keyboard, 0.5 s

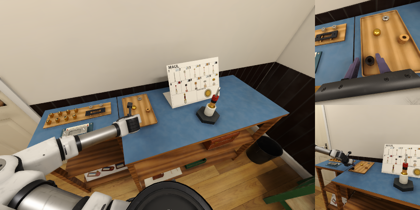R -172 571 469, -27 67 69, 93 0 37, 47. Base. Head 13 44. Camera 632, 0 69 72, 100 0 0

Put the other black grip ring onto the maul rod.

> a1 f16 w10 q1
